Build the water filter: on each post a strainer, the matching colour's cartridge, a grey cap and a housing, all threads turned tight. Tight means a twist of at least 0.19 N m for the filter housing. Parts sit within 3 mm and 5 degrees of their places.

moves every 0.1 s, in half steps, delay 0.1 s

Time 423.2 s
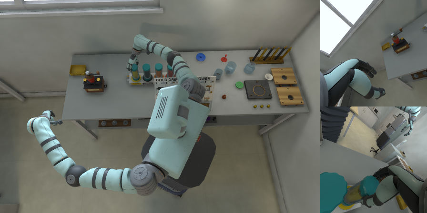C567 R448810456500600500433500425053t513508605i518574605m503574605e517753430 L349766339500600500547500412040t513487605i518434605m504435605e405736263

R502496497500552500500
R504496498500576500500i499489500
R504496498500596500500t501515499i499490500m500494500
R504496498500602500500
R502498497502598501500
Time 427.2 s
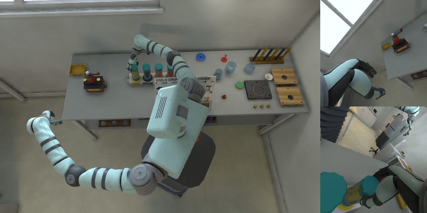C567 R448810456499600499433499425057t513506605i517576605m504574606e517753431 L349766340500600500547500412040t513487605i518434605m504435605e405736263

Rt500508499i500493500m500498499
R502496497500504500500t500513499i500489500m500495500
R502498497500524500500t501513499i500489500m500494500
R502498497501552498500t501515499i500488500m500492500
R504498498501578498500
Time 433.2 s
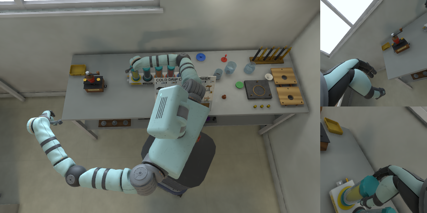C567 R448811455500600500464500593057t512506605i518575605m504576605e532758431 L349766339500600500547500412040t513487605i518434605m504435605e404736263

Rt500496500i499504500m500504500
R501496498500496500500m500502500
R501496498496472499500t500497500i500502500
R501498498491446496500t500497500
R503498499491422492500i500499500
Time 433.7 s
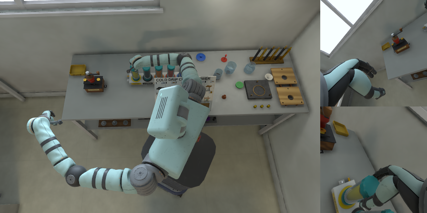C567 R448811455501600498451502587064t512502605i518579605m504579605e533757431 L349766339500600500547500412040t513487605i518434605m504435605e405736263

R503496499493404493500
R503494499497396501500
R503494499502398508500t501501500i500497500m500497500
R502494501501414513500t501507500i500494500m500495500
R502494501500434514500t500509500m500495500
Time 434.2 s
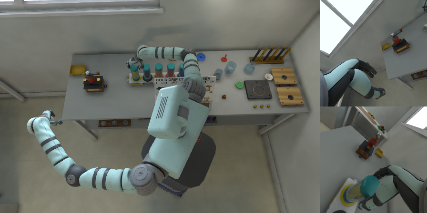C567 R448811455506600499403506524065t512500605i518578605m504578605e538751434 L349766339500600500547500412040t513487605i518434605m504435605e405736263

R501496498501462510500t500503500i500499500m500495500
Rt500503499i500501500m499500500
Rt500502500i500496500m500499500
Rt500508500i500492500m500497500
Rt500513499i500489500m501494499
Rt500514499i500489500
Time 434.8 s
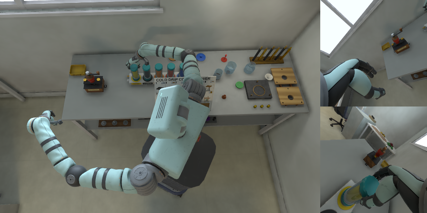C567 R448811456499600500400499492055t513507605i517575605m503575605e538753433 L349766340500600500547500412040t513487605i518434605m504435605e404736263

R502496497500512500500t501522497i500484499m501492499
R502496497500536500500t502532493i499478497m500489498e509496501
R502496497501552498500i499478497m500488498
R502496497500556500500t504534491i499475496m500486498
R502496497500552500500
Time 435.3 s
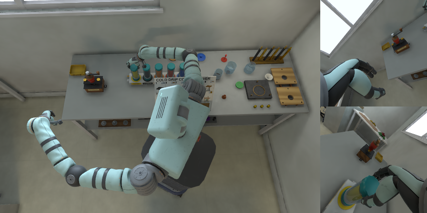C567 R448811455500600500402500521052t511509605i519573605m503573605e540751434 L349766339500600500547500412040t513487605i518434605m504435605e405736263

R501496498500544500500i498475496
R501496498500538500500
R501496498500538500500t508534492m500485498
R501496498500538500500
R503496499500538500500
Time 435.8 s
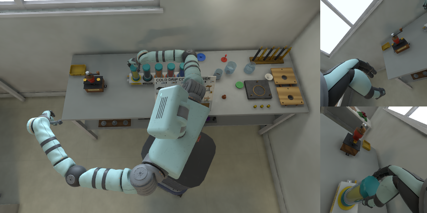C567 R448811455500600500418500557051t509509604i519572605m504573605e540753433 L349766339500600500547500412040t513487605i518434605m504435605e405736263

R503496499500532500500t510534491
R503496499500524500500
R503496499500490500500t514534491
Rt517534491
hold
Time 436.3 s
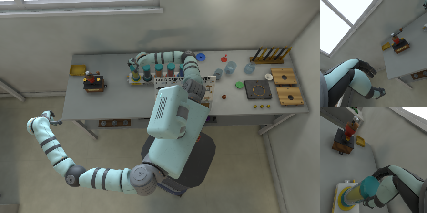C567 R448811455499600501424499565051t508509604i520572605m504573605e539755432 L349766339500600500547500412040t513487605i518434605m504435605e405736263

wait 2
Rt507518498i497488499m499493499
R502494497t500501500i500500501m500500501
Rt500499500i500501500m500501500
Rt501499500i500501500m500501500
Rt501498500i500501500m500501500
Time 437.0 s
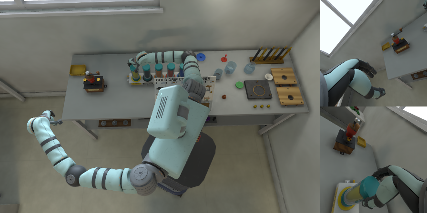C567 R448811455499600500424499564054t508507604i520573606m504574606e539754432 L349766340500600500547500412040t513487605i518434605m504435605e405736263

Rt501498500i500502500m500502500
Rt502491500i499508500m500508500
R501492498t503491500i498510499m500510499
R501476498t503494500i498506499m499506499
R501458498t502496500i498503500m499504500
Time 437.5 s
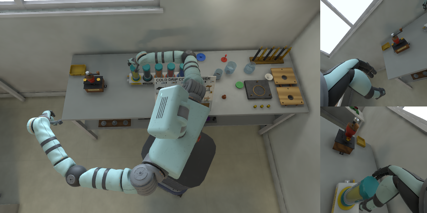C567 R448810455500600500424499565072t511498604i519583605m504583606e539754433 L349766339500600500547500412040t513487605i518434605m504435605e405736263

R502442497500494500500t501493499i499506499m500506500
R503428495500486500500t501492499m500505500
R507406493500480500500
R512390489500476500500
R522386481498474499500
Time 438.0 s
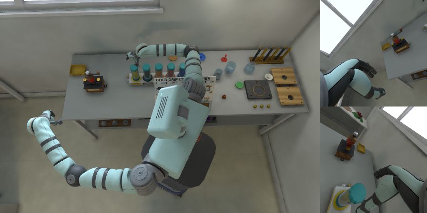C567 R448793455499600501419499558081t513490603i518589604m504589605e542744436 L349766340500600500547500412040t513487605i518434605m504435605e405736263

R531390470498474499500
R542410461498476499500
R550434454498480499500
R547462457498484499500
R539482466498488499500
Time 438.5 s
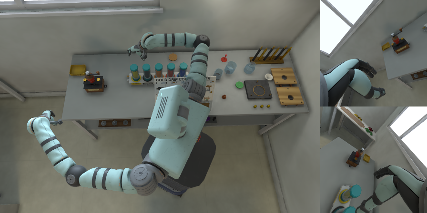C567 R457768446500600500408500538081t513489603i518589604m503589605e554725436 L349766339500600500547500412040t513487605i518434605m504435605e405736263

R522492481
R507496493500498500500
R501496498500498500500
R501498498
hold
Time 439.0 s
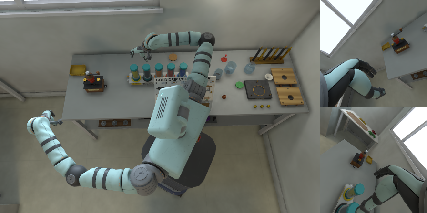C567 R463766442500600500405500532081t513489603i518589604m503589605e559719434 L349766340500600500547500412040t513487605i518434605m504435605e405736263

hold
hold
R502496497
R501496496
hold
hold
